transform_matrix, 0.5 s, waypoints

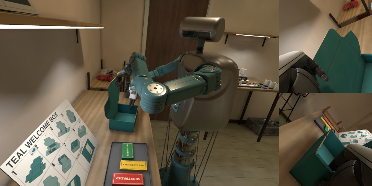R 426 -122 47, 15 21 -97, 0 98 21, 0, tips 15 37 124, 16 55 125, 7 45 62. L 467 79 275, 6 -1 -100, -80 60 -5, 25, tips 15 -19 124, 15 -74 125, 7 -44 74. Base. Camera 325 945 611, 4 -93 -38, -99 -7 7
right matrix: -0.988 0.004 0.154 0.426 0.037 0.977 0.210 -0.122 -0.150 0.214 -0.965 0.047; gripper: 0.000; thumb: 0.015 0.037 0.124; index: 0.016 0.055 0.125; middle: 0.007 0.045 0.062
left matrix: -0.600 -0.798 0.055 0.467 -0.800 0.600 -0.008 0.079 -0.027 -0.049 -0.998 0.275; gripper: 0.025; thumb: 0.015 -0.019 0.124; index: 0.015 -0.074 0.125; middle: 0.007 -0.044 0.074
base: 0.000 0.000 0.000

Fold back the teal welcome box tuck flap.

right matrix: -0.990 0.005 0.144 0.426 0.035 0.977 0.208 -0.122 -0.140 0.211 -0.967 0.040; thumb: 0.019 0.066 0.111; index: 0.022 0.028 0.109; middle: 0.007 0.045 0.064
left matrix: -0.276 -0.961 -0.027 0.508 -0.961 0.276 0.004 0.050 0.003 0.027 -1.000 0.312; middle: 0.007 -0.044 0.073
